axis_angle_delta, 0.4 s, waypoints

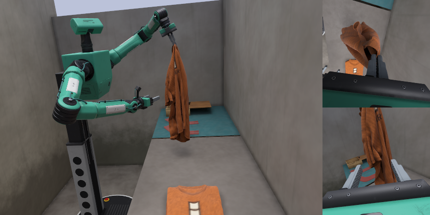R 485 -137 498, 51 86 0, 86 -51 1, 70. L 627 126 807, 38 0 -93, 93 1 38, 3. Base. Camera 707 -1529 840, -12 95 -28, 99 10 -8

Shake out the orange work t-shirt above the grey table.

right position: -0.1 0.0 0.0
left position: -0.1 0.0 0.1; rotation: -0.85 -0.41 0.33 0.1; gripper: 0.0
base: 0.0 0.0 0.0
